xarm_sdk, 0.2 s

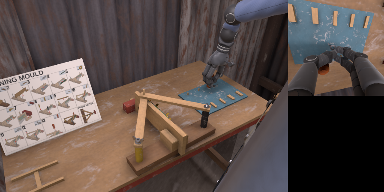R 745 -639 889, 6 22 -97, 8 97 22, 0, tips 0 -8 175, 15 8 177, -15 4 176. Base. Camera 58 247 1593, 67 -45 -59, -58 -82 -3
arm.set_servo_cartesian([744.8, -638.7, 889.3, 167.3, 2.6, 174.8])
arm.set_gripper_position(0)
arm.move_thumb(0.0, -7.8, 175.3)
arm.move_index(15.2, 8.2, 177.4)
arm.move_middle(-15.2, 4.2, 176.1)
base.move(0.0, 0.0, 0.0)

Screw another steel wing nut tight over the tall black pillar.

arm.set_servo_cartesian([728.1, -611.9, 919.2, 167.9, 2.5, 179.8])
arm.move_thumb(0.0, 0.5, 171.5)
arm.move_index(15.2, 0.1, 173.8)
arm.move_middle(-15.2, -0.1, 173.9)
